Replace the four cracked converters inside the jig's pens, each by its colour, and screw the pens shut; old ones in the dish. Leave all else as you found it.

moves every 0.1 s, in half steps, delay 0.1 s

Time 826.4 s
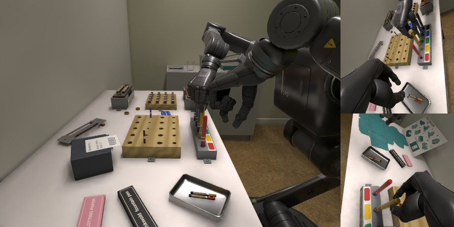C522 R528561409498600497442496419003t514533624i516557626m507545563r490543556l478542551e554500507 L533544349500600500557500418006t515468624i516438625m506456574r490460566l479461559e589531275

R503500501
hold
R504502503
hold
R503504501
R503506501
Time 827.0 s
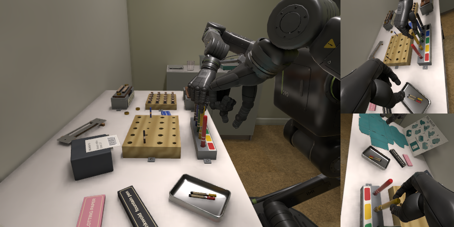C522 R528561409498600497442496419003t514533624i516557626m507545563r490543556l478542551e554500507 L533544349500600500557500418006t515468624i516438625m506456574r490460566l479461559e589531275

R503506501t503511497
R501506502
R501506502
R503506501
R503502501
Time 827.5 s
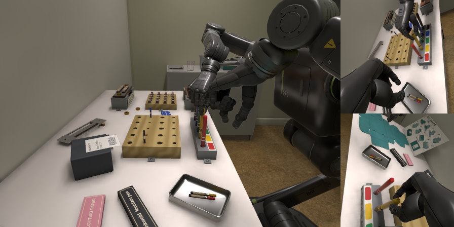C522 R528563408498600497442497419003t516533624i516557626m507545563r490543556l478542551e553501507 L533544349500600500557500418006t515468624i516438625m506456574r490460566l479461559e589532275

hold
hold
R502500504504536498500i501490497e488500484
R502500504505574496500t501510498i501491497
R503500501505598496500e473466429
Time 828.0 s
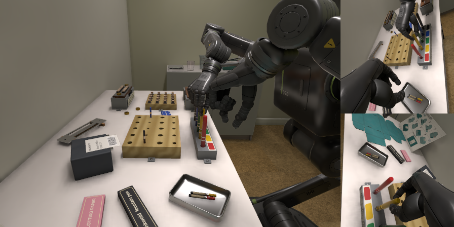C522 R528564409499600499430498429003t516533624i516557626m507545563r490543556l478542551e552501506 L533544349500600500557500418006t515468624i516438625m506456574r490460566l479461559e589531275

R503500501502604499500
R503500501502606499500
R504498503500608500500e476472392
R502500504500610500500
R504500503503608501500e486486394
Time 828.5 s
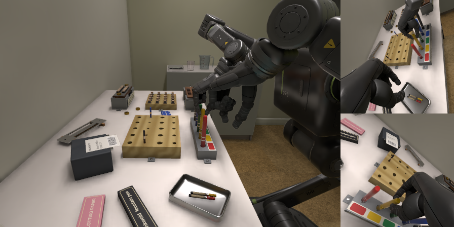C522 R528564409500600499401500513003t515534624i516558626m507545563r490543556l478542551e546494484 L533544349500600500557500418006t515468624i516438625m506456574r490460566l479461559e589532275

R503500501502608499500
R503500501502608499500e500488410
R503500501500608500500e509480416
R503498501500606500500t501508498i502491497e491524442
R503500501500576500500t500504499i500496499e478550477
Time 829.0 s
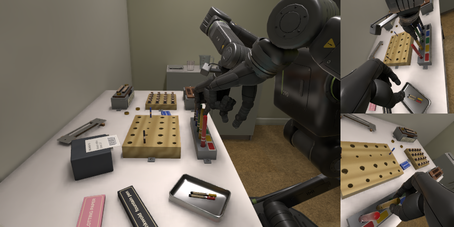C522 R528564409499600500454500589003t515533624i516558626m507545563r490543556l478542551e545490461 L533544349500600500557500418006t515468624i516438625m506456574r490460566l479461559e589531275

Rt500499500i500499500
R503498501500502500500i500501500
R503500501500494500500t500498500i500501500
R503498501500464500500t501498500i500502500e514466507
R501498502500420500500t500496500i499503499e529436520
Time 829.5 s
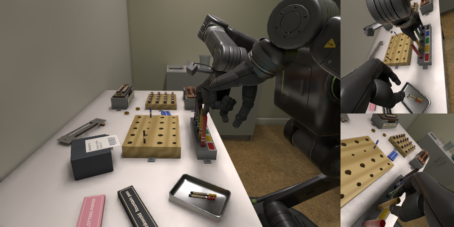C522 R528564409500600500473500596006t515532624i516560626m507545563r490543556l478542551e542497458 L533544349500600500557500418006t515468624i516438625m506456574r490460566l479461559e589531275

R502496504500390500500t500498500i499503499
R504498503499384498500
R502498504497384499500i500503500m500499504r500499504l501498502
R501498502498384501500i500501500l500499503
R503496501500384500500m500499508r500498507l501498505e513518613
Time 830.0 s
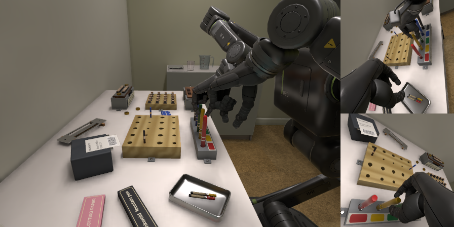C522 R528564409501600500406501533010t515529624i515564625m507544565r490542558l478541552e546488472 L533544349500600500557500418006t515468624i516438625m506456574r490460566l479461559e589532275

R503496501500382500500t500501500
R503498501498390501500i500499500r500501503e523536606
R501500502498396501500m500500502r500500502l500500502
R501498502498406501500m500500502r500500502
R499498503500414500500m500500502r500499502l500500502e517526551
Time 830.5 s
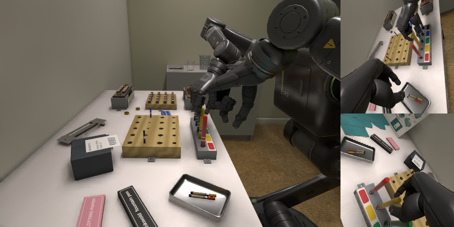C522 R529564409500600501420500440008t515530624i515564626m507543572r490541564l478539557e551496499 L533544349500600500557500418006t515468624i516438625m506456574r490460566l479461559e589532275

R501498502500420500500m499500502
R501498502498426501500
R501498502497424499500r500500501l501500501
R499498503500422500500
R501498502500418500500
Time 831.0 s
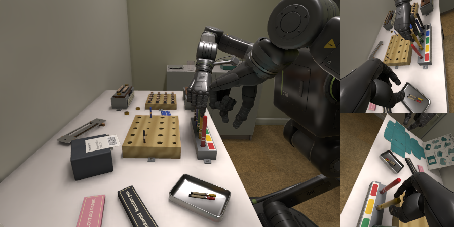C522 R529564409500600500477500403008t515530624i515564626m506543574r490540566l479539559e552505507 L533544349500600500557500418006t515468624i516438625m506456574r490460566l479461559e589532275

R503498501500408500500
R503498501500398500500
R503498501500388500500e458546429
R503498501500384500500
R503498501498382501500e462514401
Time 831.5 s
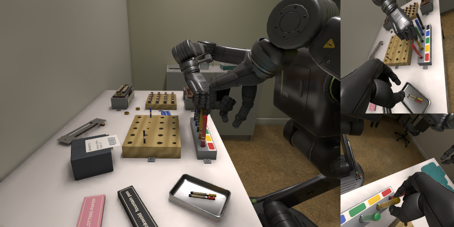C522 R528564409500600500551500414008t515530624i515564626m506543574r490541566l479539560e544520498 L533544349500600500557500418006t515468624i516438625m506456574r490460566l479461559e589532275

R501500502500384500500
R501500502501382502500e477496394
R501500502501390502500t500503500i500497500e486474403
R501498502501430502500t500505500i501495500
Rt500505500i501494500
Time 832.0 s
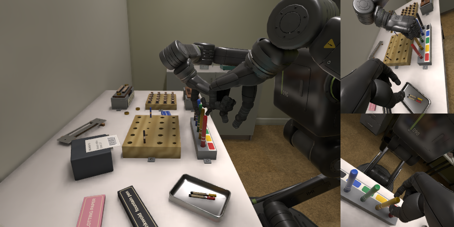C522 R529564408501600499600499505006t515531625i515563626m506543574r490541566l479539560e537520473 L533545348500600500557500418006t515468624i516438625m506456574r490460566l479461559e589532275

R501498506501500502500t500505500i501494500
R502498504501512502500t500502499i500497499
R501498502501550502500t501507497i501493497m500500499r500500498l500500499e505494535
R501500502501590502500t501509497i501491497m501500497r500500497l500500497
R502498504500612500500i501492497e521494596
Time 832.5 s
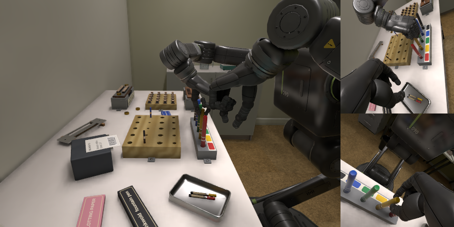C522 R528564408500600500599500487002t515534624i516559625m506543573r490541565l479539559e537519474 L533544348500600501557500418006t515468624i516438625m506456574r490460566l479461559e589532275

R502498504500618500500m500500497r500500497l501500497
R502498504498618501500m500500497r500500497l501501498e536480600
R503498501498618501500t502509498m500500497l501501498
R504498503498614501500m500500497r500500497l500500498e546456580
R503498501498606501500e546432556
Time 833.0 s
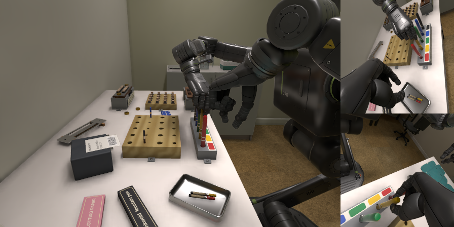C522 R528564409500600501541501409002t514534624i516559625m507543569r490540561l479540555e544515498 L533544349500600500557500418006t515468624i516438625m506456574r490460566l479461559e589532275

R503498501498594501500t503509498m500500497r500501497l500500498e541418532
R503498501497582499500e537412509
R503498501498572501500
R504498503498568501500t502509497m500501497r500501498l500501498
R505498502500566500500
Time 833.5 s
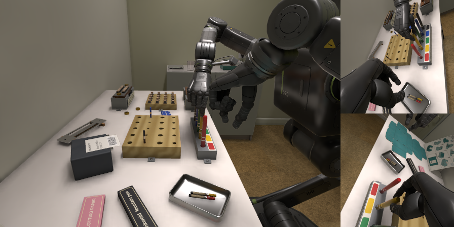C522 R528564409500600500467500405002t515535625i516559625m507543565r490541558l479540553e554495504 L533545349500600500557500418006t515468624i516438625m506456574r490460566l479461559e589531275

R505500502500566500500e509460472
R503498501500566500500m500501499r500501499l500501499e488504484
R503498501500578500500e468534484
R501498502498594501500e462528456
R502498499498608501500
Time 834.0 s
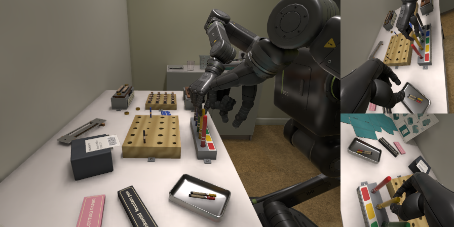C522 R529564409501600500418501443002t514535624i516559625m507545563r490543556l478542551e555488499 L533544349500600500557500418006t515468624i516438625m506456574r490460566l479461559e589531275

R502498499500614500500
R502498499503618501500e477474380
R502498499503618501500
R503498501502618499500e490492388
R501498502500620500500
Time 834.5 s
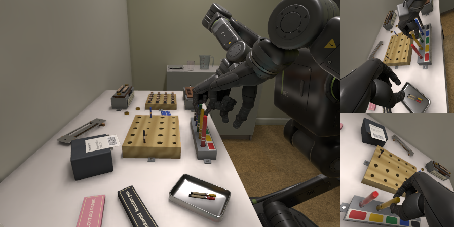C522 R528564409500600500404500528002t514535624i516559625m507545563r490543556l478542550e548485475 L533544348500600500557500418006t515468624i516438625m506456574r490460566l479461559e589532275

R501498502500618500500
R503498501499618498500e473554442
R503498501501594497500t504508498e468568469
R504498503501550497500
hold
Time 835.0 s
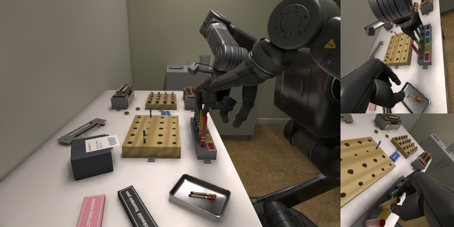C522 R528565409499600500475500597002t514535624i516559625m507545563r490543556l478542550e544493458 L533545349500600500557500418006t515468624i516438625m506456574r490460566l479461559e589532275

hold
hold
R503498501501498497500t502507498i501494498e493516499
R501498502499496498500t500502499i500498499e490522502
R501498502500496500500t500499500i500501500
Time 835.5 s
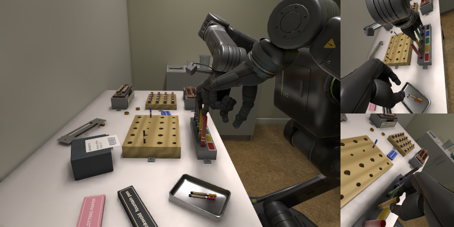C522 R529564409500600500476500597003t515534624i516559625m507545563r490543556l478542550e542496458 L533544349500600500557500418006t515468624i516438625m506456574r490460566l479461559e589532275

R503498501500488500500t500499500i500501500e502496499
R503498501500452500500t500498500i500502500e519456507
R501498502500410500500t500497500i500502500e524444528
R502496504500386500500i500502500
R504500505499384498500m500500502r500498502l500499501
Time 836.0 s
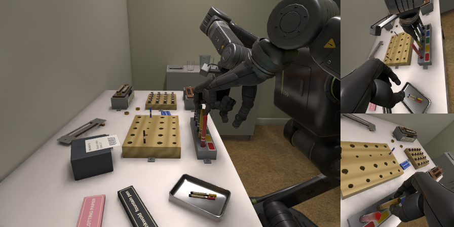C522 R528564408500600500437500578007t515531624i516562625m507545563r490543556l478542550e545490461 L533544348500600501557500418006t515468624i516438625m506456574r490460566l479461559e589531275

R504498503500384500500m500499507r500498506l501498505
R503498501500384500500m500499505r500500505l500498504
R503498501500382500500i499500500m500499507r500499503l501498506
R503498501500384500500m500501504r500500502
R502498504498388501500l501500504e527538609
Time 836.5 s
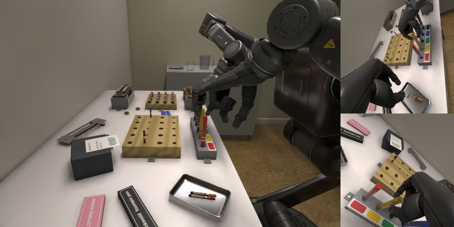C522 R528565409500600500400501496008t515530624i516563625m507544569r490541561l478540555e547492485 L533544349500600500557500418006t515468624i516438625m506456574r490460566l479461559e589532275

R501498502498396501500m499500502r500500502l500500502
R501498502497406499500r500500502
R501498502499416498500l500500501
R498498501500420500500m500500502r500500502
R498498501498422501500
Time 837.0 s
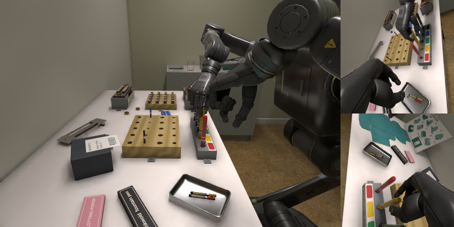C522 R529564409500600501446501416008t515530624i515563625m506544573r490541564l478539559e552501505 L533544349500600500557500418006t515468624i516438625m506456574r490460566l479461559e589531275

R501498502498422501500m500500501e485574509
R501496502498420501500r500500501e475600498
R502498504500410500500e466614474
R502498504500396500500
R503500501500386500500
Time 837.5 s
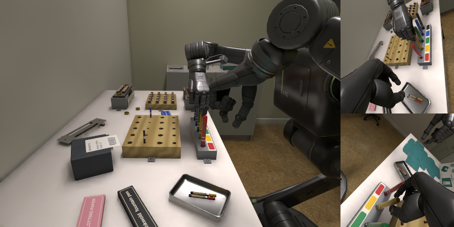C522 R528564409500600500507500400008t515530624i515563625m506544574r490541566l479539560e548521506 L533544349500600500557500418006t515468624i516438625m506456574r490460566l479461559e589532275

R502498499501382502500
R502498499501380502500e462504399
R503498501501382502500e467486396
R501498502501384502500e477466398
R501500502501386502500t500501500i500499500e486440403
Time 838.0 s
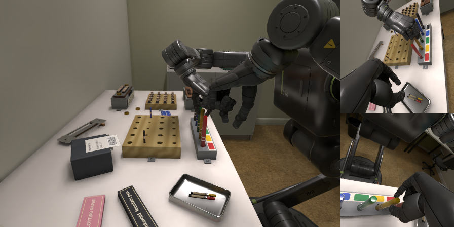C522 R529564409500600499593499464008t515530624i515563625m506544574r490541566l479539560e538527484 L533545348500600500557500418006t515468624i516438625m506456574r490460566l479461559e589532275

R501498502503416501500t500505500i500495500e496436429
R502498504
R500498504501496502500t500505500i501495500
R500498504501506502500t500501500i500498500
R502498504501536502500t501505498i501494498m500500499r500500499l500500499
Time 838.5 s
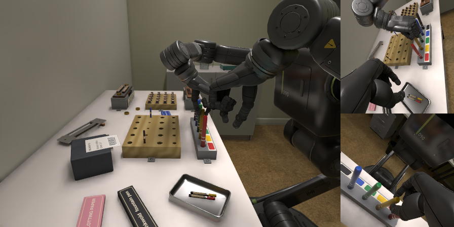C522 R528564409500600500600500509003t514534625i516560626m506544574r490541566l479539560e537518471 L533544349500600500557500418006t515468624i516438625m506456574r490460566l479461559e589531275

R503500501501578502500t501506498i501493498m500500497r500500497l501500497e510500564
R502500504498610501500t501507498i501493498
R502498504498618501500t501508498i501493498m500500497r500500497e526492603
R502498504498620501500t502509497i501492497m500500497r500500497l500500498
R501498502500618500500m500500497l500500498e540474596
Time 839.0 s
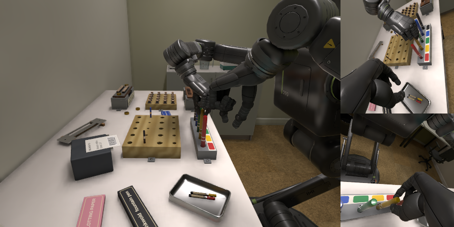C522 R528565409499600501578501438002t514534624i516559626m506544571r491541563l479539557e540518487 L533544349500600500557500418006t515468624i516438625m506456574r490460566l479461559e589531275

R503498501497616499500m500500497r499500497l500500498
R503498501497608499500t502508498m500500497r499500497l501501498e547436562
R504496503498598501500
R505496502498584501500m500500497r500501497l500501498e541410516
R504498500498574501500
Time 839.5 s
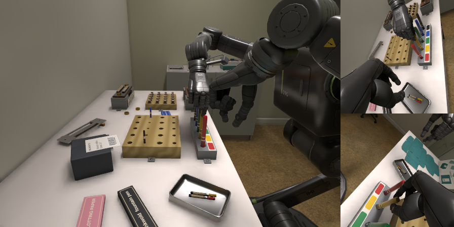C522 R528565409500600501495501400002t514534624i516559625m506544567r490541559l479540554e550505505 L533544349500600500557500418006t515468624i516438625m506456574r490460566l479461559e589531275

R503498501498570501500
R503498501498568501500t503508498m500501497r500501499l500501499
R505498502500566500500e518440467
R505498502500564500500e499482478
R503500501500570500500r500501499l500501499e479516483
